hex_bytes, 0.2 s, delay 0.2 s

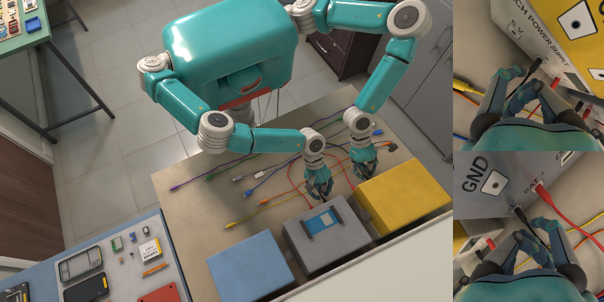R 196 976 310, 22 83 -52, -34 56 75, 0, tips 0 24 79, 13 0 124, 0 -5 96, -13 0 123. L 352 981 377, 24 81 -53, 34 -58 -74, 0, tips 0 -24 80, 13 0 123, 0 5 97, -14 0 123. Base. Camera 1021, -11 89 45, 99 13 0

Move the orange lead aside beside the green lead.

8528557258038A1906FFF8008008008008008008008008008008008008437AA70380A8B270BFFF800800800800800800800800800800800800800800800
